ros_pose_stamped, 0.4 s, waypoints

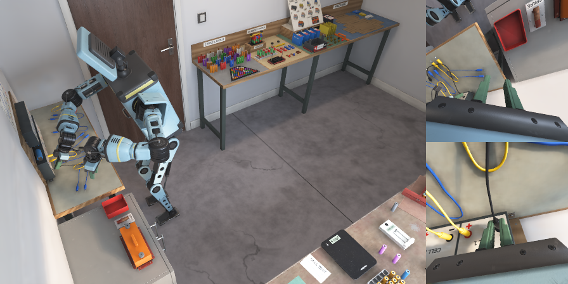R 587 12 54, 57 0 -82, -1 100 0, 12. L 417 377 233, 20 -16 -97, 61 79 0, 30. Base. Camera 435 1616 1432, -37 -63 -68, -85 52 -2
right_pose: {position: {x: 0.5873, y: 0.0118, z: 0.0539}, orientation: {x: -0.003, y: 0.954, z: -0.001, w: 0.301}}
right_gripper: {position: 0.0117}
left_pose: {position: {x: 0.4166, y: 0.3765, z: 0.2331}, orientation: {x: 0.319, y: 0.939, z: -0.044, w: 0.124}}
left_gripper: {position: 0.0302}
base: {forward: 0.0000, left: 0.0000, turn_left: 0.000}

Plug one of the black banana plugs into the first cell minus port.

right_pose: {position: {x: 0.6017, y: 0.0124, z: 0.0539}, orientation: {x: -0.008, y: 0.954, z: 0.000, w: 0.300}}
right_gripper: {position: 0.0000}
left_pose: {position: {x: 0.4170, y: 0.3757, z: 0.2335}, orientation: {x: 0.319, y: 0.939, z: -0.044, w: 0.124}}
base: {forward: -0.0001, left: -0.0001, turn_left: 0.000}
